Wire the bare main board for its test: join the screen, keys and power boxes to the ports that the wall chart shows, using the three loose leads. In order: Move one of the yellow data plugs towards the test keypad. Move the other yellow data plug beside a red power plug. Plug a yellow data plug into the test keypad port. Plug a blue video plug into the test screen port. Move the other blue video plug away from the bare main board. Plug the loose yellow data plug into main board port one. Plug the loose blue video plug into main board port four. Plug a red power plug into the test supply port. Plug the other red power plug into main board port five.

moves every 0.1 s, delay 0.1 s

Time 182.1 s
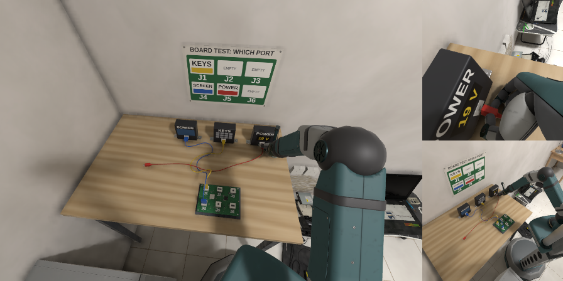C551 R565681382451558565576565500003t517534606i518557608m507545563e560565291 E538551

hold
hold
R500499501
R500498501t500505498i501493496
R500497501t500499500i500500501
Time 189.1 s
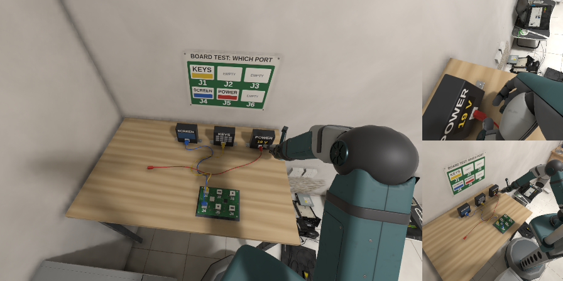C551 R569675375453558567577564498015t517526606i517568608m506544575e561558284 E538551

R501476500e500477498
R500479500e500479500
R500480500e500480500
R500480500e500480500
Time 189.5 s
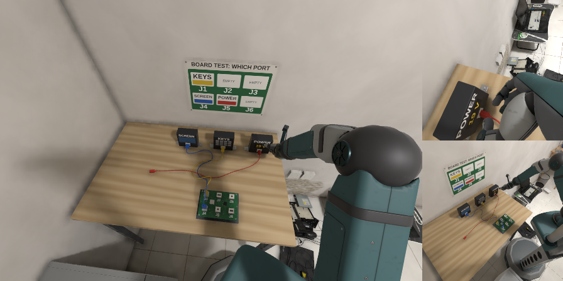C551 R569673375453558567577564498015t517526606i517568608m506544575e561557283 E538551

R500480500e500480500
R500480500e500480500
R500481500e500480500
R500479500e500480500
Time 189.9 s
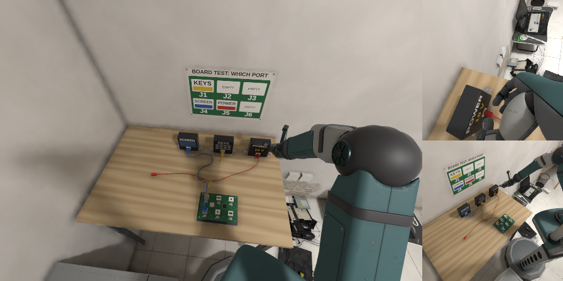C551 R569673375453558567577564498015t517526606i517568608m506544575e561557283 E538551

R500479500e500479500
R500479500e500479500
R500480500e500480500
R500481500e500480500
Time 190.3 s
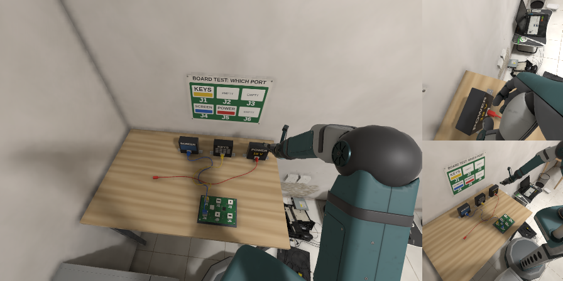C551 R569673375453558567577564498015t517526606i517568608m506544575e561557283 E538551

R500480500e500480500
R500479500e500479500
R500479500e500479500
R500480500e500480500
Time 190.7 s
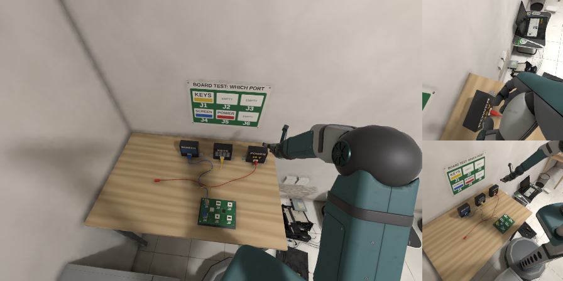C551 R569673375453558567577564498015t517526606i517568608m506544575e561556283 E538551

R500481500e500480500
R500480500e500480500
R500479499e500479500
R500479499e500479500
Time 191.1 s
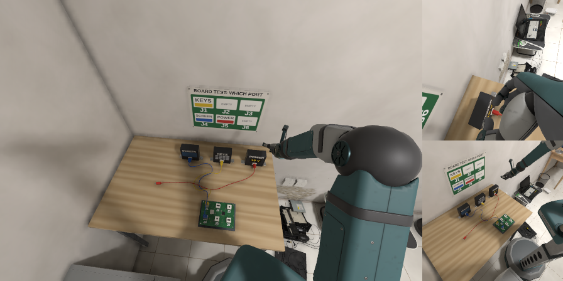C551 R569673375453558567577564498015t517526606i517568608m506544575e561558283 E538551

R501479500e500479500
R501482500e500481502
R500486500e501483504
R500491500e500489503
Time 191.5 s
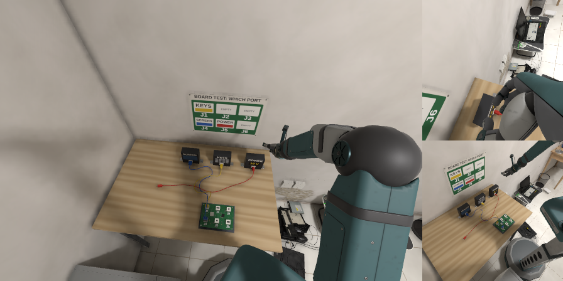C551 R569673375453558567577564498015t517526606i517568608m506544575e561558284 E538551

R500495500
hold
hold
hold
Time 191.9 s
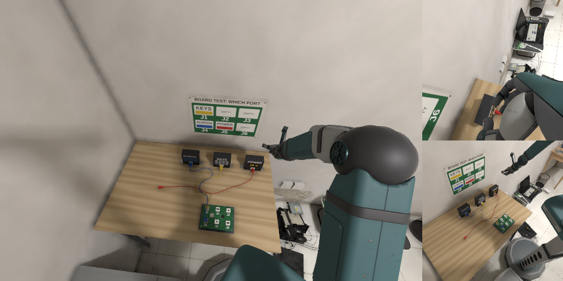C551 R569675375453558567577564498015t517526606i517568608m506544575e561558284 E538551

R500500500
Rt500498500i500501500
R491502502500497499500
R479505504501492497500
R462509506502486495500
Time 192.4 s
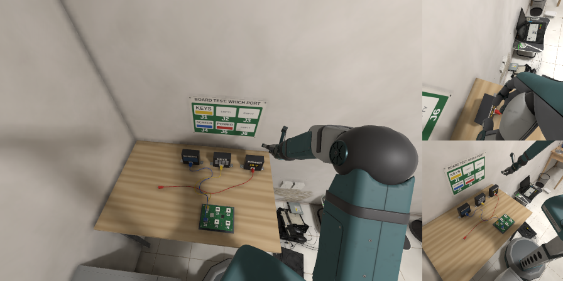C551 R569675375453558567577564499016t517525606i517569608m506544575e560559285 E538551

R447513507502480493500
R440516506502477492500
R437515504503477492500
R437515500504477492500
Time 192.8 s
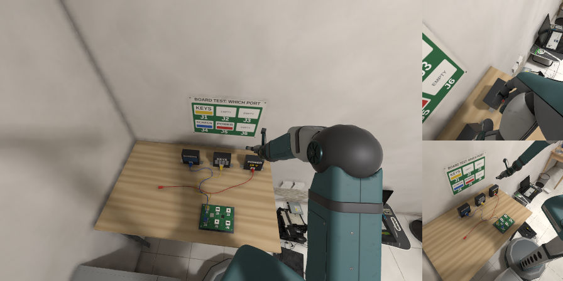C551 R551680378443561555580557519017t517524606i517569608m506544575e553563289 E538551

R437515497504477492500
R436515495505477492500
R435515493505477492500
R436516490505477492500
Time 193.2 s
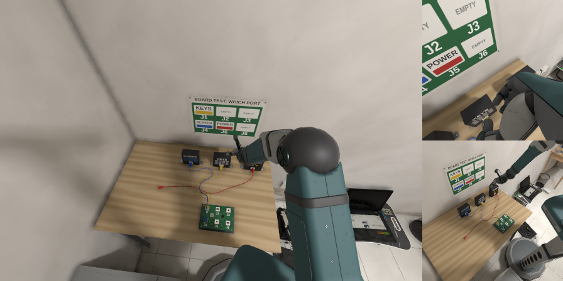C551 R521687377435567535573544552017t517524606i517569608m506544575e541568293 E538551

R437516487506477492500
R438518485506477492500
R439520484506478493500
R439523485506479493500
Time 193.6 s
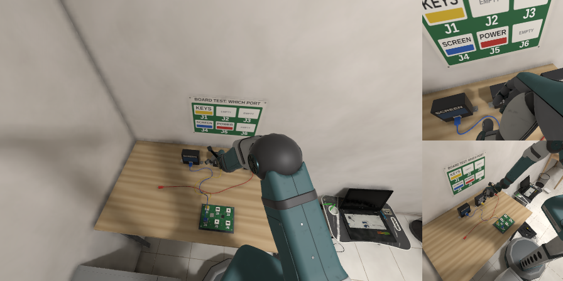C551 R495695372434573518555531578017t517524606i517569608m506544575e529575294 E538551

R441527485507479493500
R444532485507480493500
R446536487507481494500
R449540490508482494500
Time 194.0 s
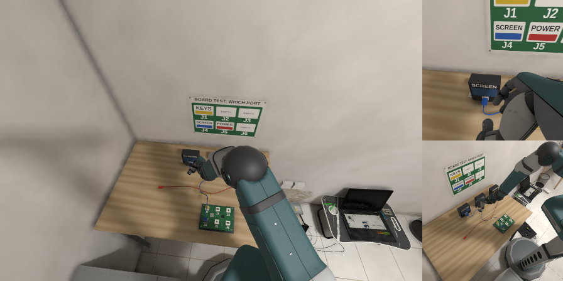C551 R470707366439579505531518594017t517524606i517569608m506544575e516586295 E538551

R453544492508483494500
R455546493507484495500
R456547494507485495500
R463540495507487496500
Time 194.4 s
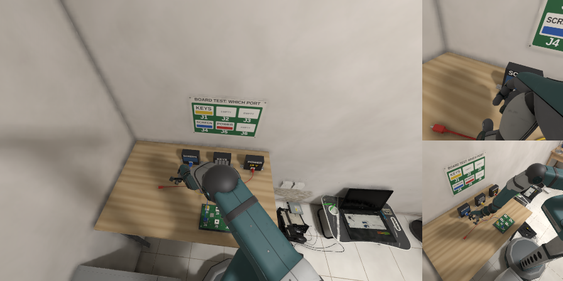C551 R450726362447584499507506600017t517524606i517569608m506544575e505607295 E538551

R472530495505490497500
R484517497503495499500
R495507499502498500500
hold
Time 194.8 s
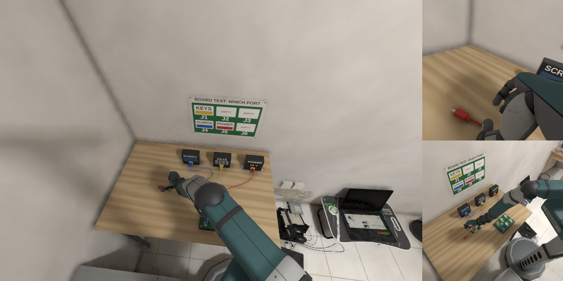C551 R438739360452587497492499600017t517524606i517569608m506544575e500624292 E538551

hold
R494502500499500501500
R487505499
R481510498499499502500
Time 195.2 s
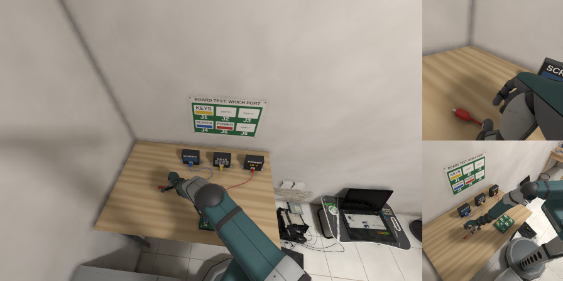C551 R436740360451587497491498600017t517524606i517569608m506544575e499626292 E538551

R477512498499499502500
R478513497499499502500
R484511498
R491510499499500501500
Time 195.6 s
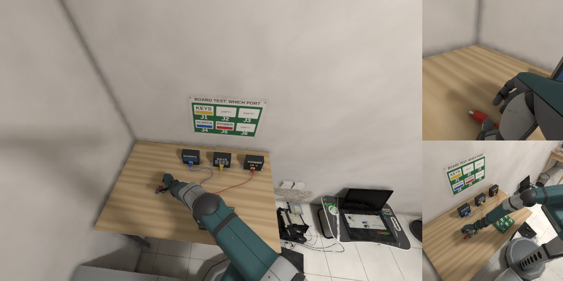C551 R427745359449586495490500599017t517524606i517569608m506544575e498636288 E538551

R495509499
R497507499
R499505500
hold
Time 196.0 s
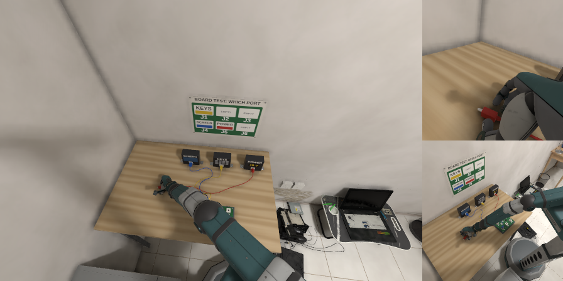C551 R424749359449586494490501599017t517524606i517569608m506544575e498644286 E538551

hold
hold
R500501500
R500503500
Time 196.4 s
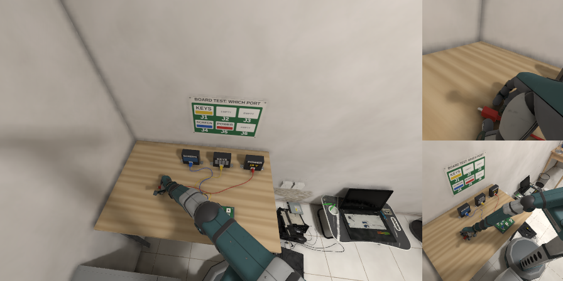C551 R424749359448586494490501599017t517524606i517569608m506544575e498645286 E538551

R500505499e500504500
hold
hold
hold
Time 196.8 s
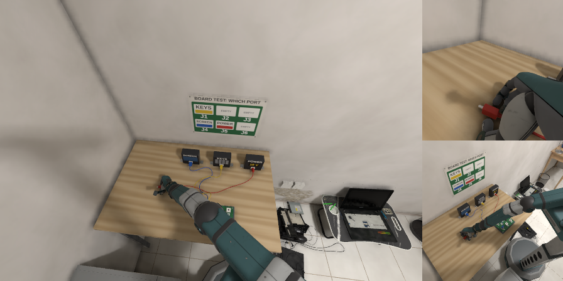C551 R424749359448585494490501599017t517524606i517569608m506544575e498645286 E538551

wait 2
Rt500505500i500495500
hold
Ri500495500
Rt500502500i501494500
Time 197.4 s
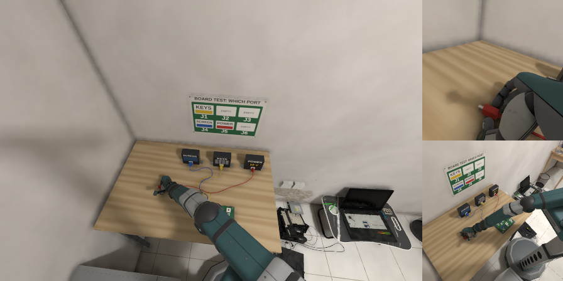C551 R424750359448585494490501599012t517528607i517566608m506543574e498645286 E538551

Ri501494500
Rt501502500i501494500
Rt500503500i500494500
Rt500504500i500494500
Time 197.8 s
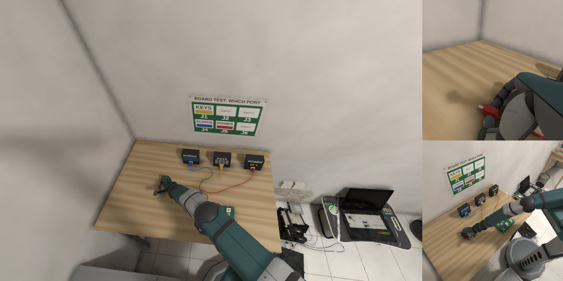C551 R424750359448585494490501599007t517530607i518560608m506543574e498645286 E538551

Rt500504500i501494499
Rt500503498i501495497m500500499
Rt501508495i502491493m500500497
Rt502512493i503488491
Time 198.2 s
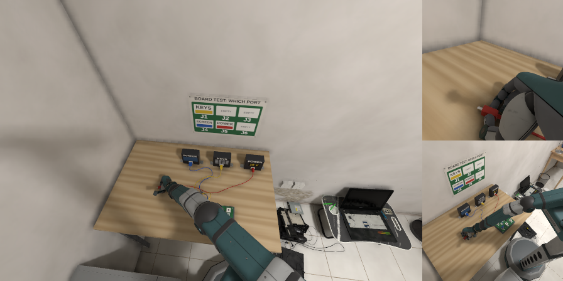C551 R424750359448585494490501599003t517532607i519556609m506543574e498645286 E538551

Rt501511494m500500497
Rt501513493i503486491m500500497
Rm500500497
Rm500500497
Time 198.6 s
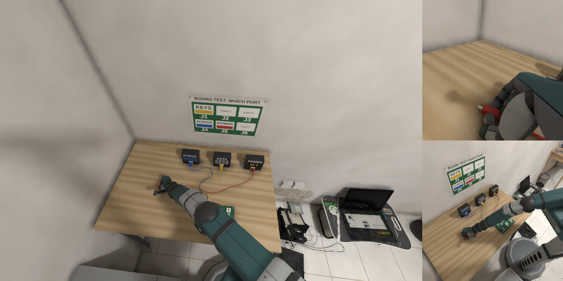C551 R424750359448585494490501599002t518533607i518557609m506544570e498645286 E538551

hold
R500497500m500500497
R500491500e500491500
R500483500m500500497e500483500
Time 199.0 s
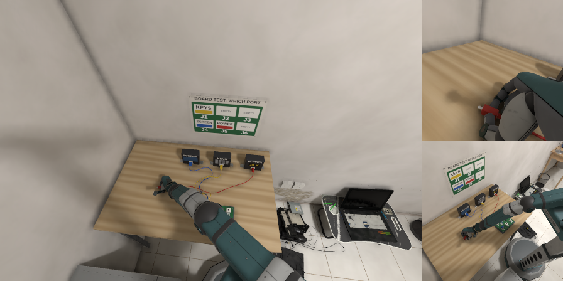C551 R424749359448585494490501599002t518533607i519557609m506544567e498644286 E538551

R501478500e500478500
R501479500m500501498e501480500
R500486500e501488499
Re501497499
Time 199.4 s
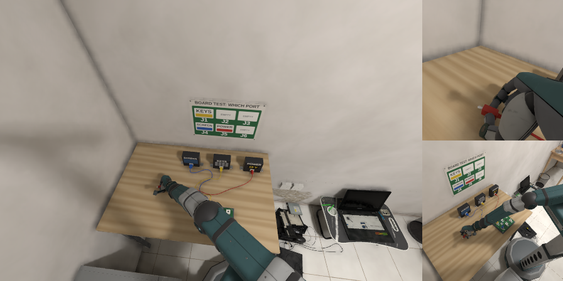C551 R424749359448585494490501599002t518533607i519557609m506544564e498644286 E538551

hold
R500499500
hold
hold
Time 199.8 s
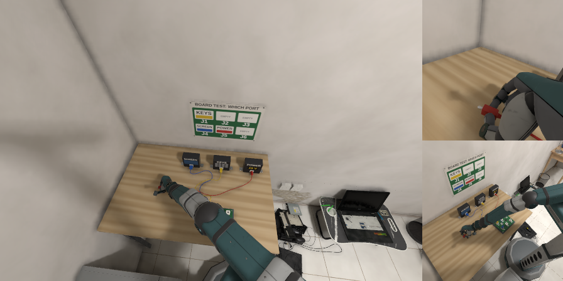C551 R424750359449586494490501599002t518533607i519557609m506545563e498645285 E538551

hold
R508491501503498498500
R517480503506496496500
R527468504508494494500
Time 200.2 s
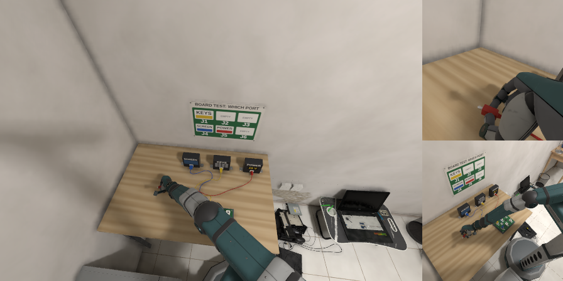C551 R425748359450586495488499599002t518533607i519557609m506545563e498642287 E538551

R534462504510493491500
R539459504512491489500
R542462502513490488500
R544465501513490487500
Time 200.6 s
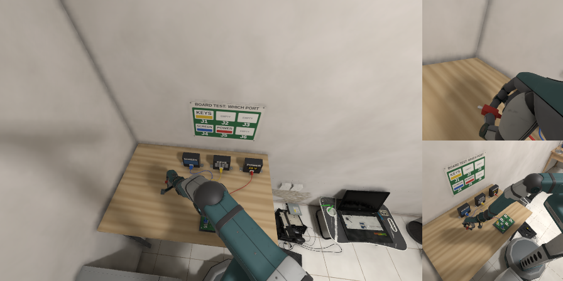C551 R439734361460592504477486596002t518533607i519557609m506545563e500618292 E538551

R546468500514490486500
R547471499514489484500
R549474497515489482500
R551478496516489481500
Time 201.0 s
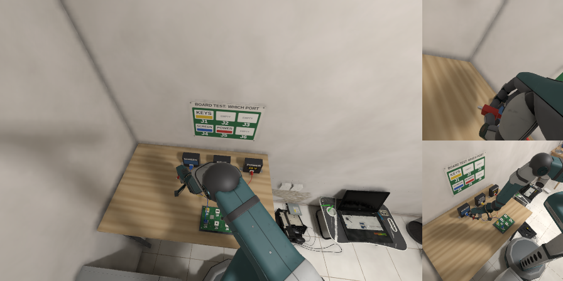C551 R459720361478596519459473587002t518533607i519557609m506545563e507599295 E538551

R552482495516489480500
R554487495516489479500
R555492494516489477500
R555498493516489476500
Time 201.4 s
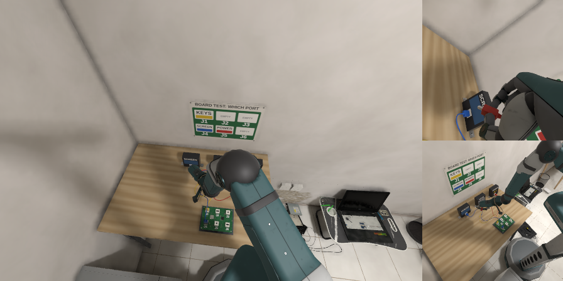C551 R482711360500592540437469572002t518533607i519557609m506545563e515587295 E538551

R555504492516490475500
R554509488516491475500
R552513482515491475500
R547518473513492477500
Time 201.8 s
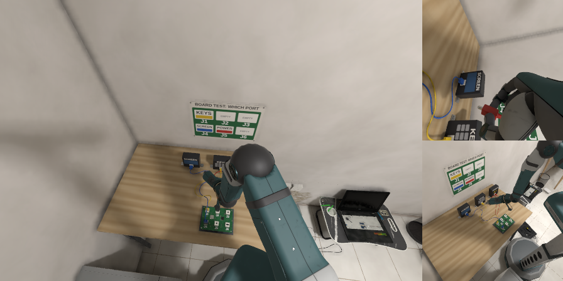C551 R505712356523575562418481554002t518533607i519557609m506545563e523588299 E538551

R539523465512493480500
R526527459509494486500
R513529455506494491500
R499529452504492494500
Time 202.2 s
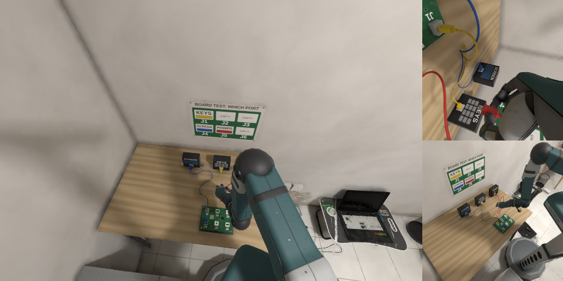C551 R521720342535555576410498543002t518533606i519557609m506545563e526601304 E538551

R488526451502490496500
R481523452500489498500
R477522456499489499500
R478521466499490500500
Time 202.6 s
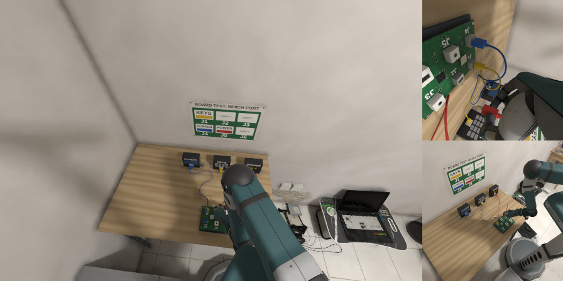C551 R517731322527550582405503530002t518533607i519557609m506545563e518618303 E538551

R481519477500492500500
R484516486500494500500
R488512492499495500500
R493507496
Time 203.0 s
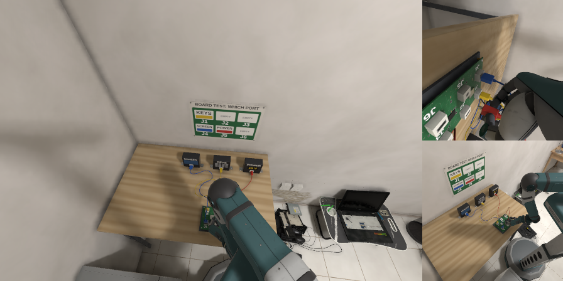C551 R508739311517550585402503518002t518533607i519557609m506545563e508629297 E538551

R497502499500499500500
hold
hold
R500500499
R500502499
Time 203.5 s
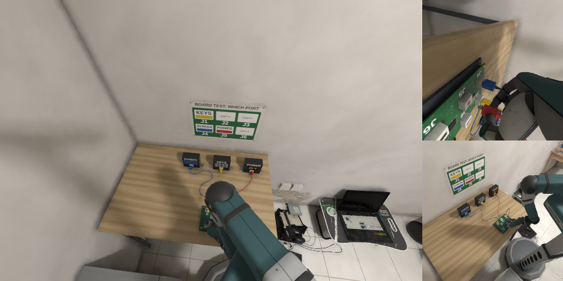C551 R506741310515551585401503516002t518533607i519557609m506545563e507630296 E538551

R501504500500501501500
R501506500500501502500
R501506499
R500505499
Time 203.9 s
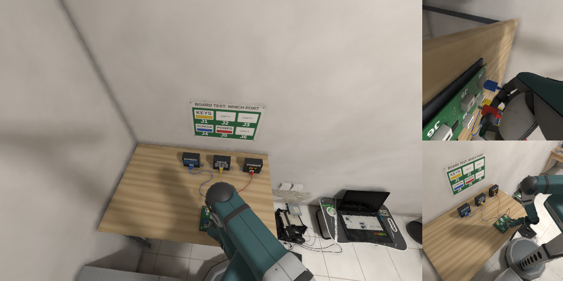C551 R507743310515551585401502516002t518533607i519557609m506545563e507632296 E538551

R500504500
R500503500
R500503500
R500503500
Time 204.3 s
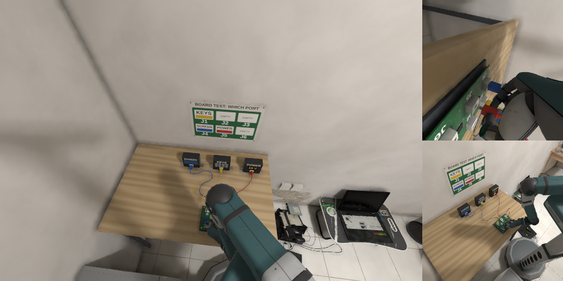C551 R507745310515551585401502517002t518533607i519557609m506545563e507634296 E538551

R500503500
R500502500
R500502499
R501503499
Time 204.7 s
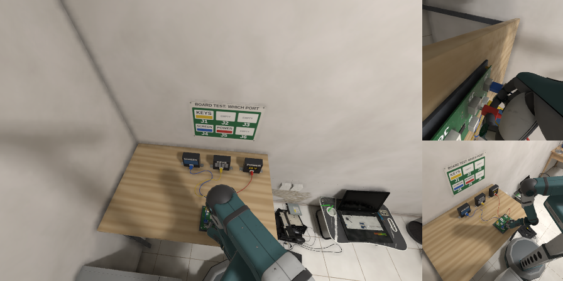C551 R507746310515551585401502517002t518533607i519557609m506545563e507635296 E538551

R501504500
hold
R500504499
R501505499
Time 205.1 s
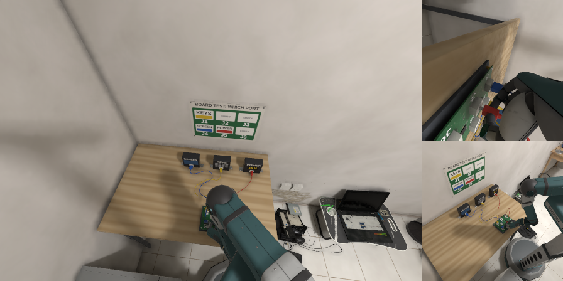C551 R507747310515551585401502517002t517534606i519557609m506545563e508636296 E538551

R501505499
R501505500
R501505500
R501500500
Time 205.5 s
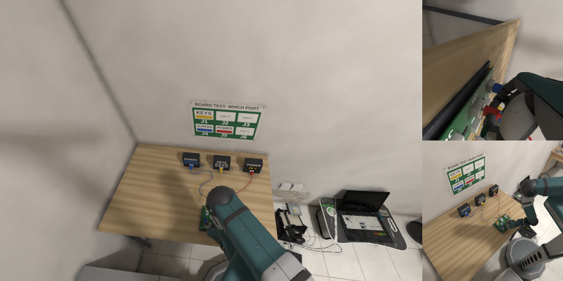C551 R507747310515551585401501517002t516534606i519557609m506545563e508637296 E538551

hold
R500499500
hold
hold
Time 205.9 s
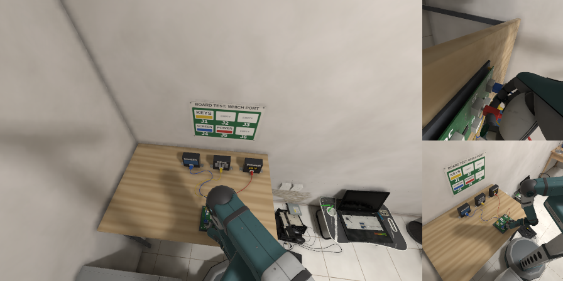C551 R507747310515551585401502517002t517534606i519557609m506545563e508636295 E538551

hold
Rt503511494
hold
hold
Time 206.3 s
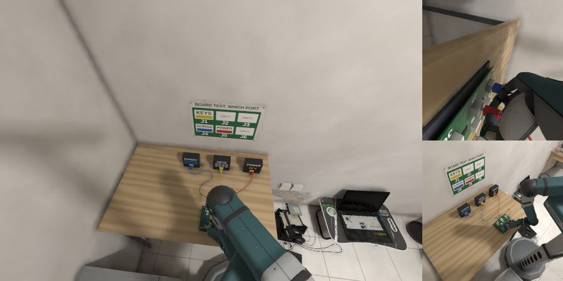C551 R507747310515551585401502516002t517534606i519557609m506545563e508636295 E538551

hold
hold
Rt503518490i504481486
Rt503521487i505478483
Rt503522486i505477482
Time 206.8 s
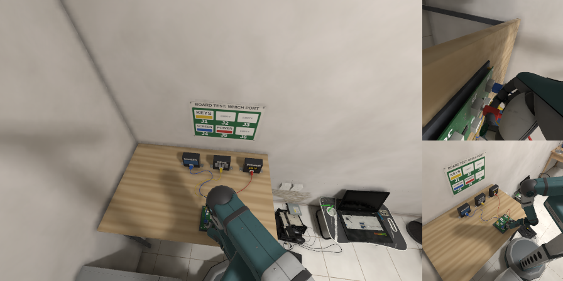C551 R507747310515551585401502516002t518534606i519556608m506545563e508636295 E538551

hold
R500502500
hold
R501503500
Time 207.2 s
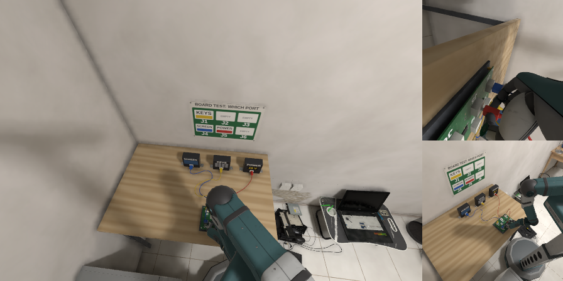C551 R507747310515551585401502516001t518534606i519556609m506545563e508636296 E538551

R501504500
R501505500
R501506500
R501506499
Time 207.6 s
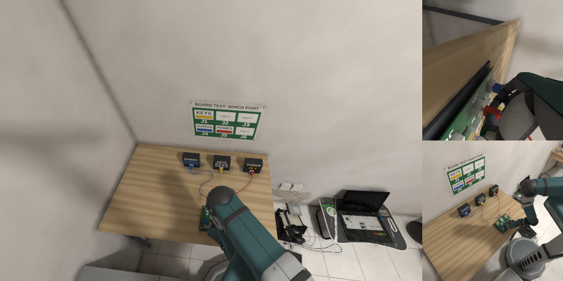C551 R507748310515551585401501517002t517534606i519557609m506545563e508637296 E538551

R501506499
R501506500
R501505500
hold
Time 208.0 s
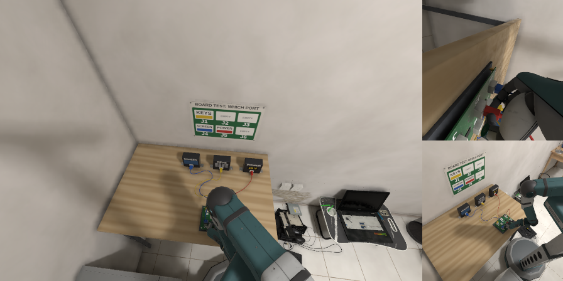C551 R507749310515551585401501517001t517535606i519556609m506545563e508638295 E538551

hold
R501502499
R501500499t504517491i504481487
R501499500t501506497i501493496
Rt500499500i500501500
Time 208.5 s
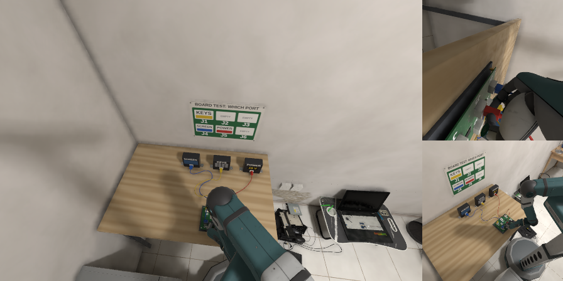C551 R507749310515551585401502517001t517534606i519556609m506545563e508637295 E538551

Rt499497500i500503500
Rt499495500i500505500
R500500500t500493501i499508499m500499505
Rt501497500i499506499m500500506
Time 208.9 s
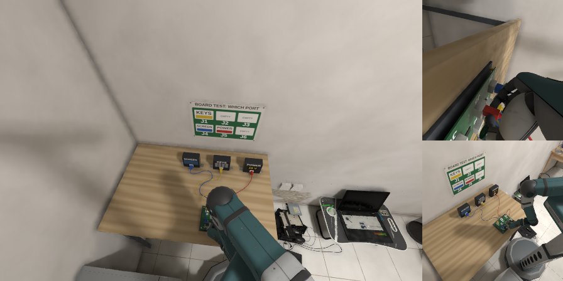C551 R507748310515551585401502517006t516531606i518560609m506545563e508637295 E538551

Rt501501500i499502499m500500506
R500500499m500500506
R499497496500499500500
R498494491500498500500i500499500
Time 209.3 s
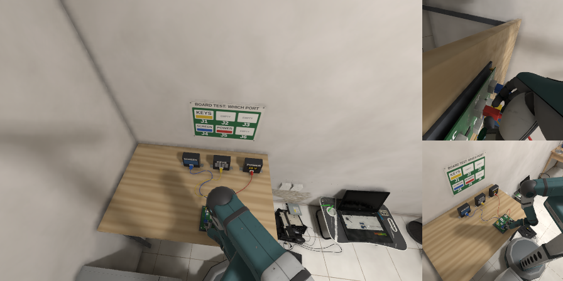C551 R507748310515551585401502516010t517529607i517565608m506544571e508637295 E538551

R498490486500497500500m500500502
R498488483500496500500t500496500i500503500
R498489485500497500500
R498491489500497500500
